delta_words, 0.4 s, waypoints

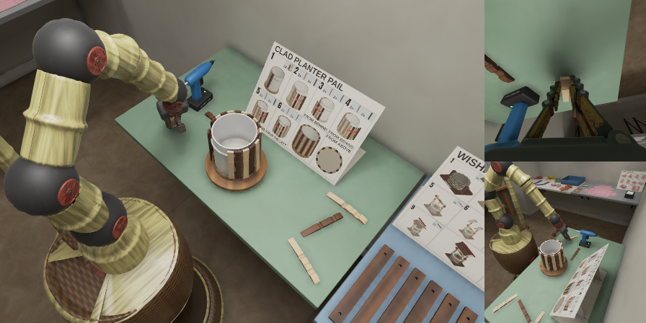R -252 959 815, -20 90 39, -89 -1 -45, 19. Base. Camera 1001, 0 83 55, 100 0 0

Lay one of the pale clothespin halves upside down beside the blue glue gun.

R left 1 down 14 away 3 tipnear 14 tipright 7 close 1
